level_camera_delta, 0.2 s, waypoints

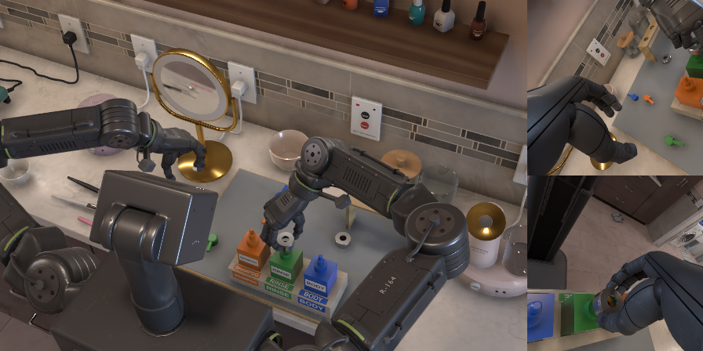R -30 1167 864, 0 100 0, -89 0 -45, 28, tips 13 18 104, 20 59 106, 5 59 105, -9 36 47, -18 35 43. L -219 1062 962, 0 100 0, -84 0 -54, 44, tips 13 -11 105, 20 -67 106, 5 -67 105, -8 -34 56, -18 -33 49. Base. Camera 2192, -5 75 66, 100 6 0

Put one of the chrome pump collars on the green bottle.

R500507500500500500485t501515497i499493499m500492498r500500500l500500500 L500500500500500500501t500501500i500500500m500500500r500500500l500500500 B500500500
